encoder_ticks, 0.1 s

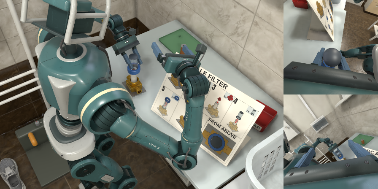R joints 45 35 15 130 -67 84 18, 324 -160 448, 21 97 -12, 91 -24 -33, 110. L joints 63 67 -68 139 -87 49 -17, 322 83 169, 11 -73 -68, -99 -13 -1, 40. Torso joints 426. Base. Camera -161 -798 1134, 33 56 -76, 87 -50 0
2563,2450,2218,3523,1290,3006,2249,110,2765,2811,1271,3629,1053,2610,1853,40,426,0,0,2048

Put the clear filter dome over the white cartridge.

2563,2450,2218,3523,1290,3006,2249,110,2742,2811,1257,3623,1029,2593,1840,30,426,0,0,2048
